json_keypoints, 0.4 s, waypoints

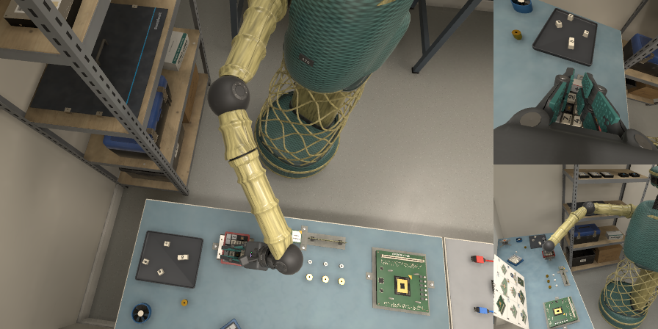R 870 193 72, 40 -65 -65, -85 -52 0, 17. Base. Camera 874 268 1109, -26 -21 -94, -62 78 0
{"arm": {"points": [822.1, 271.5, 149.3, 885.4, 203.0, 71.7, 854.1, 183.9, 71.6]}, "base": [0.0, 0.0, 0.000]}

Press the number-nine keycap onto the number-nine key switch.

{"arm": {"points": [822.3, 271.4, 147.1, 878.6, 198.6, 69.4, 861.3, 188.1, 69.4]}, "base": [0.1, 0.0, 0.000]}
